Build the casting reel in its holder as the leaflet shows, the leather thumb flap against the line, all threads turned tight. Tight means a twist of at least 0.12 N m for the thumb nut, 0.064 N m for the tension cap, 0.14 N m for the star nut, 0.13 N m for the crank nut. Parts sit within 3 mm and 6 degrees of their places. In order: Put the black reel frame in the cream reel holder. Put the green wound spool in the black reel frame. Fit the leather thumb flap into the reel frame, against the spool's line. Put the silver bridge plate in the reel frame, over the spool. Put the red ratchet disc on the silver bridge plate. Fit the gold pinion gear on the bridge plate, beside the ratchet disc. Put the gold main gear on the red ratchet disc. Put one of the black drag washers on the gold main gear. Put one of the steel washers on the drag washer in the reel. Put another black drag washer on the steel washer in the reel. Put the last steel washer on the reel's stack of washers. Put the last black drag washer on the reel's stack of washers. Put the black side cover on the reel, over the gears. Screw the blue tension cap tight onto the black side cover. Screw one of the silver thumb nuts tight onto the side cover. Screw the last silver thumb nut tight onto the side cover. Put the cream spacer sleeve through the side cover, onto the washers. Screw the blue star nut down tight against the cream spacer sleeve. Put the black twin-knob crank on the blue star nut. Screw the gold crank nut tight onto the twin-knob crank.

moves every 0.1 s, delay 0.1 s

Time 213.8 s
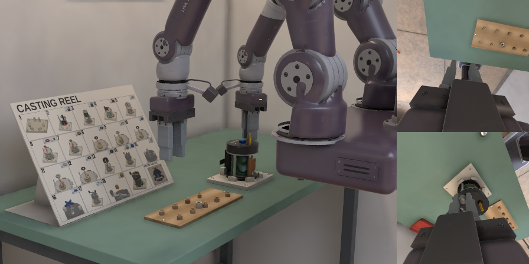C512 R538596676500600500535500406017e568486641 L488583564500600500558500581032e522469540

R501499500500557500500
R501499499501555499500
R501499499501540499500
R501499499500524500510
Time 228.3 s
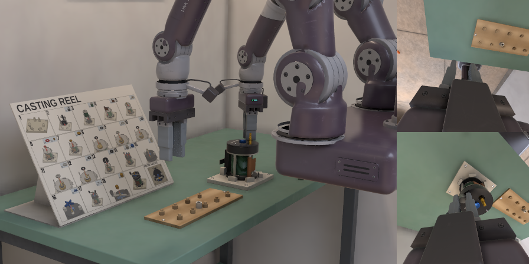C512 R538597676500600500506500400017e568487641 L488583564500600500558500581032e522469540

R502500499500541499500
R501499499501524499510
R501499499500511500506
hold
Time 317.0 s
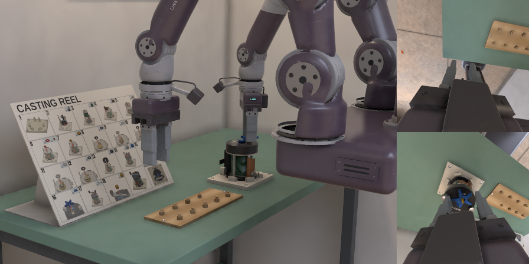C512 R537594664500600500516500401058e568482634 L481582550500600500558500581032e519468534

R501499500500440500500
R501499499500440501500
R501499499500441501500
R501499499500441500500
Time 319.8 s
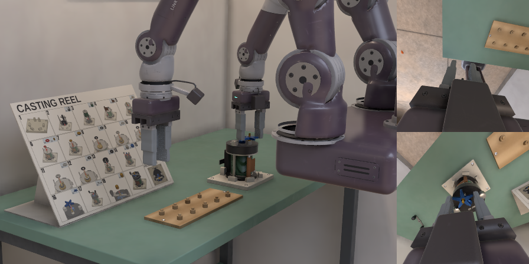C512 R537594664500600500412500452049e568482634 L481582550500600500558500581032e519468534

R501499499500500500496
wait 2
R501499499500500500506
R501499499500504500500
R501499499500524500500
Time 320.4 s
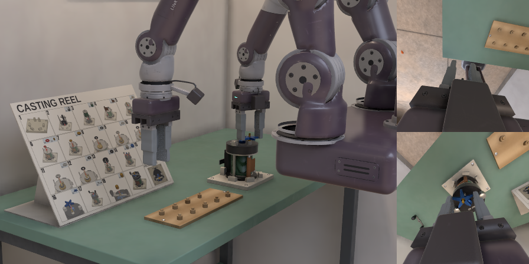C512 R537594664500600500412500452048e568482634 L481582550500600500558500581032e519468534

R501499499500546500500
R500499499500557499500
R500499499500559499500
R501499499500560499500
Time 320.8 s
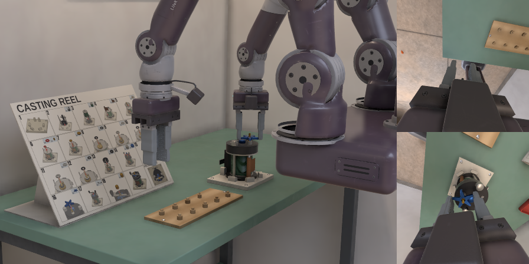C512 R537594664500600500401500514048e568482634 L481582550500600500558500581032e519468534

R501499499500560500500
R501499499500560499500
R500499499500559499500
R500499499500559499500
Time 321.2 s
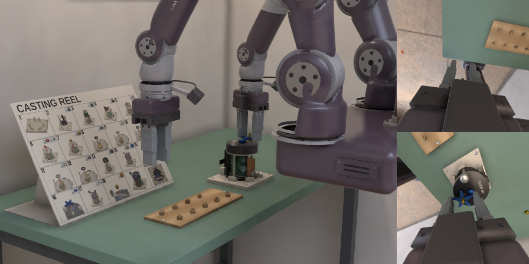C512 R537594664500600501447499585048e568482634 L481582550500600500558500581032e519468534

R501499500500559500500
R501499500500559500500
R501499499500560500500
R500499499500560500500
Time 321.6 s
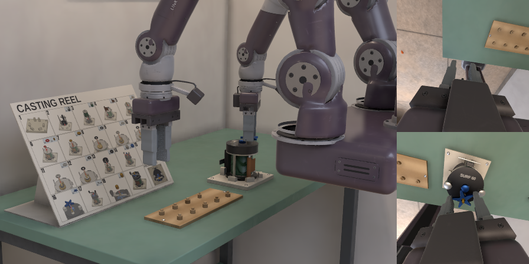C512 R537594664500600500529500596048e568482634 L481582550500600500558500581032e519468534

R501499500500560500500
R501499500500559500500
R501499499500560500500
R501499499500559500500
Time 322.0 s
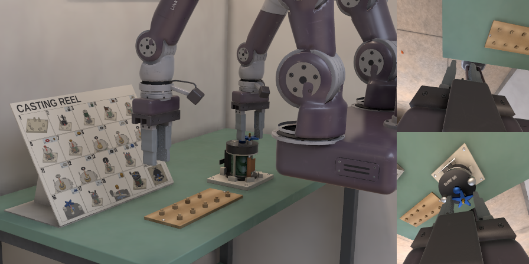C512 R537594664500600500592500540048e568482634 L481582550500600500558500581032e519468534

R501499499500559500500
R501499499500559499500
R501499499500559499500
R501499499500559499500
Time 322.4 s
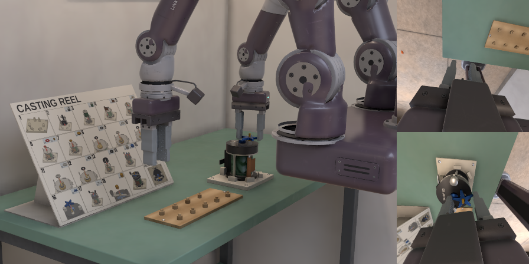C512 R537594664500600500590500457048e568482634 L481582550500600500558500581032e519468534

R501500499500559499500
R501500499500560499500
R501500499500560500500
R501499499500560500500
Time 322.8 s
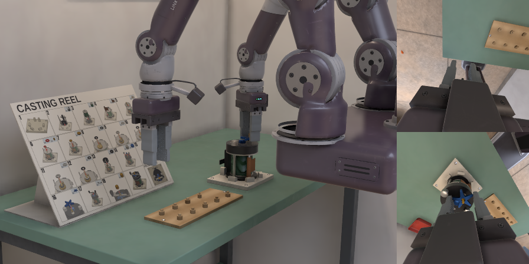C512 R537594664500600500527500404048e568482634 L481582550500600500558500581032e519468534

R500499499500557500500
R500499499500542499500
R500499499500524500510
R500499499500511500500
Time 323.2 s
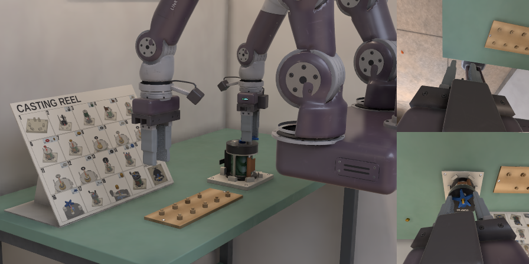C512 R537594664500600500459500409048e568482634 L481582550500600500558500581032e519468534

hold
hold
hold
hold
R501499500500477501500
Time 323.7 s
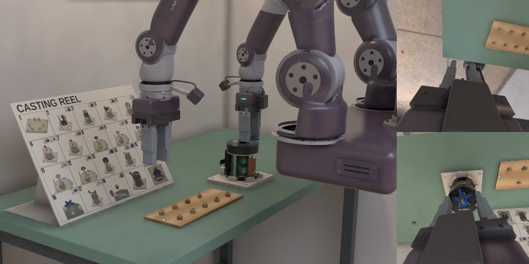C512 R537594664500600500453500412058e568482634 L481582550500600500558500581032e519468534

R501499500500454501500
R501499500500443500500
R501499499500442500500
R501499499499442500500
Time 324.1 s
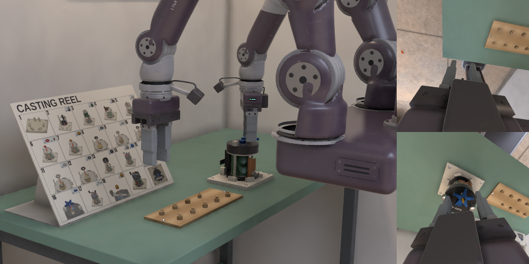C512 R537594664500600500514500401058e568482634 L481582550500600500558500581032e519468534

R501499499499442501500
R501499500500443501500
R501499500500443500500
R501499499500442500500
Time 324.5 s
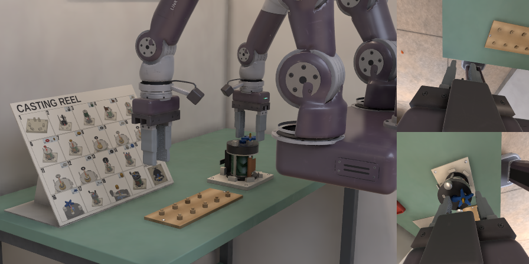C512 R537594664500600500583500444058e568482634 L481582550500600500558500581032e519468534

R501499499500443500500
R501499499500443501500
R501499500499443501500
R501499500499443500500
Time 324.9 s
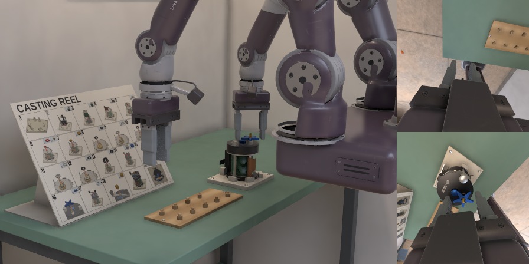C512 R537594664500600500597500523058e568482634 L481582550500600500558500581032e519468534

R501499500500443500500
R501499499500442500500
R501499499500442500500
R501499499500442501500
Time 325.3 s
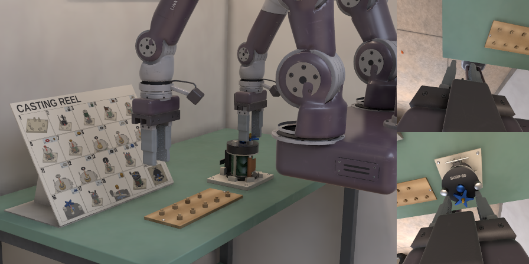C512 R537594664500600500548500588058e568482634 L481582550500600500558500581032e519468534

R501499499500443501500
R501499500500443500500
R501499500500443500500
R501499499500443500500
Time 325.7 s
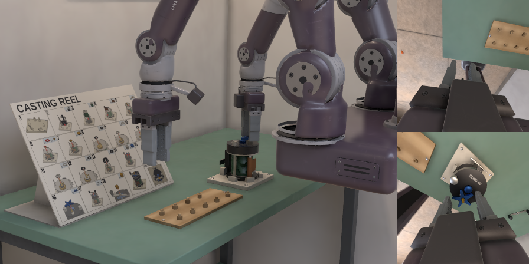C512 R537594664500600500468500595058e568482634 L481582550500600500558500581032e519468534

R501499499500443501500
R501499499500443501500
R501499500500445500500
R501499500500459500500
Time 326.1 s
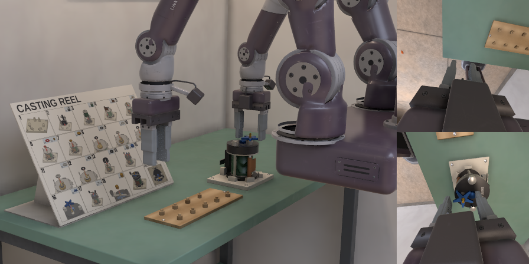C512 R537594664500600500409500540058e568482634 L481582550500600500558500581032e519468534

R501499500500476500500
R501499499500489500500
hold
hold
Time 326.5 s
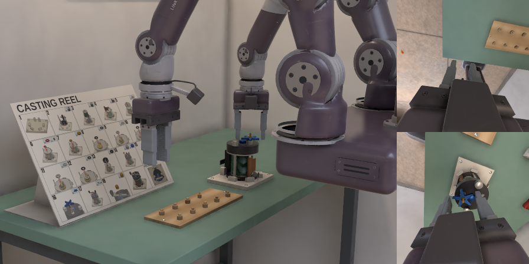C512 R537594664500600500400500509058e568482634 L481582550500600500558500581032e519468534

R501499499500501500496
hold
R501499500500500501496
hold
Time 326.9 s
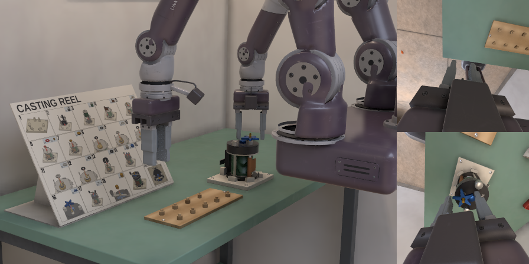C512 R537594664500600500400500510050e568482634 L481582550500600500558500581032e519468534

R501499500500500500496
hold
R500500499500500500496
hold
R500500499500500500496
hold
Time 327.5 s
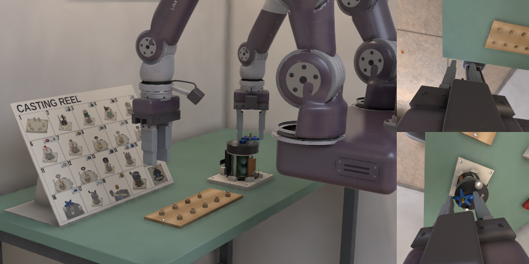C512 R537594664500600500400500510048e568482634 L481582550500600500558500581032e519468534

hold
R501500500500523500500
R501500500500546500500
R501500500500557499500
R501500500500558499500
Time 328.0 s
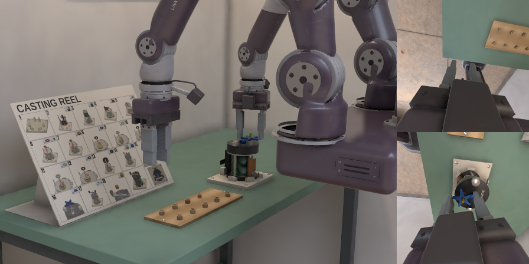C512 R537594664500600500408500540048e568482634 L481582550500600500558500581032e519468534

R501500499500558499500
R501500499500558499500
R501500499500557499500
R501500499500557499500
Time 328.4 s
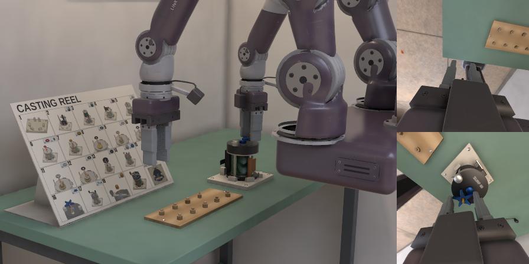C512 R537594664500600500468500595048e568482634 L481582550500600500558500581032e519468534

R501500500500557500500
R501500500500558500500
R501500499500557500500
R501500499500557499500
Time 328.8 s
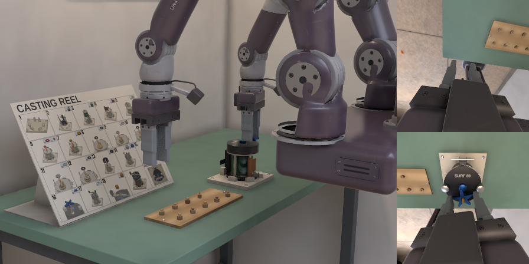C512 R537594664500600500549500587048e568482634 L481582550500600500558500581032e519468534

R501500499500558499500
R501500500500558500500
R501500500501557500500
R501500499501558499500
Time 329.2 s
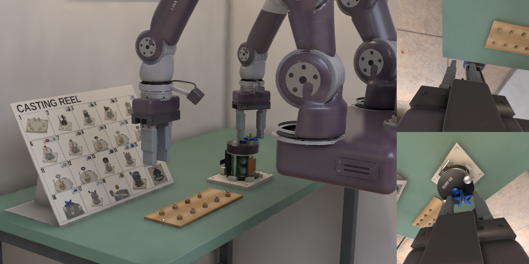C512 R537594664500600500597500523048e568482634 L481582550500600500558500581032e519468534

R501500499500558499500
R500500499500557500500
R501500500500557499500
R501500500500557499500
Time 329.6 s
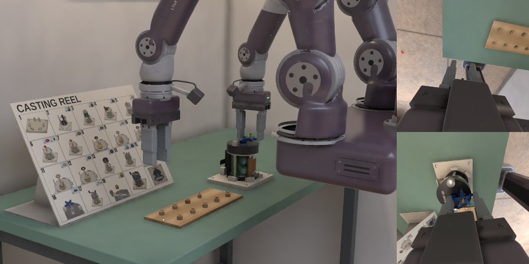C512 R537594664500600500582500443048e568482634 L481582550500600500558500581032e519468534

R501500500500557500500
R500500500500558500500
R500499500500557500500
R500500500500554500500
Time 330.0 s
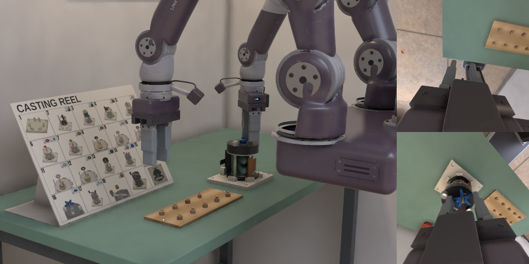C512 R537594664500600500514500401048e568482634 L481582550500600500558500581032e519468534

R501499500500541500500
R501499500500524500510
R501499500500511500500
hold
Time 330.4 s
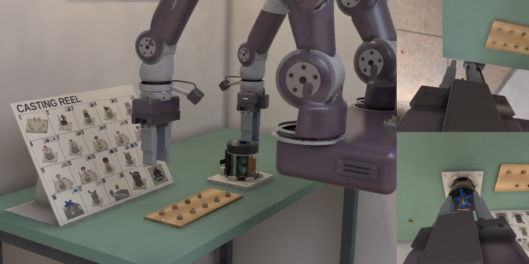C512 R537594664500600500456500410058e568482634 L481582550500600500558500581032e519468534

hold
hold
hold
R501500499500477500500
R501499499500454500500
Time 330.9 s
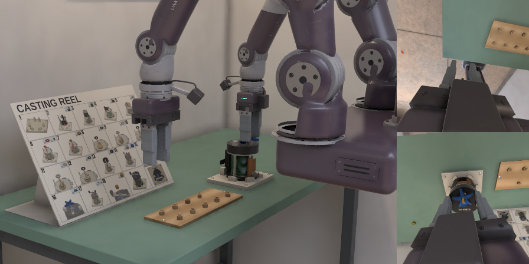C512 R537594664500600500453500412058e568482634 L481582550500600500558500581032e519468534

R500499499500444500500
R500500499500444501500
R501499499500443501500
R501499499500443500500
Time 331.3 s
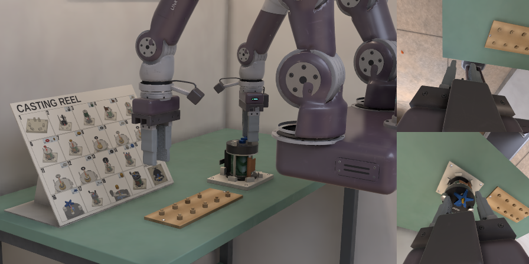C512 R537594664500600500524500403058e568482634 L481582550500600500558500581032e519468534

R501499499500442500500
R501499500499442500500
R501499500499442500500
R500499499500443501500
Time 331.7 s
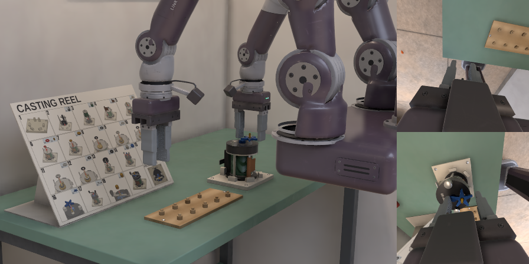C512 R537594664500600500588500452058e568482634 L481582550500600500558500581032e519468534

R501499499500443501500
R501499499500443500500
R501499499500444500500
R500499499500443500500
